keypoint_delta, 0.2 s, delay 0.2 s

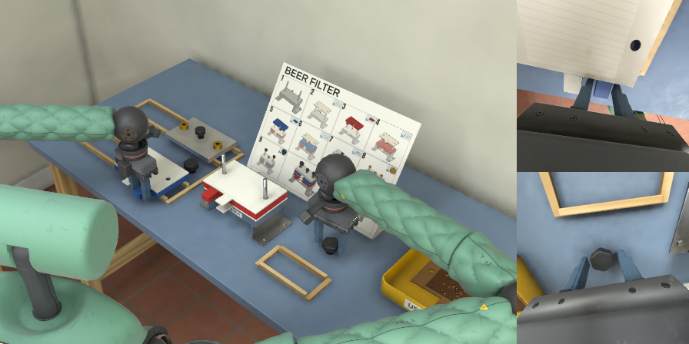R 152 1117 1110, 0 100 0, -80 0 60, 52. L -319 1115 1303, 0 100 0, 73 0 -68, 34. Camera 1145, -1 63 78, 100 1 0

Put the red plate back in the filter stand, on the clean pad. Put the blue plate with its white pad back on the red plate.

R500500500481501515519501486 L500500500486500513514500487
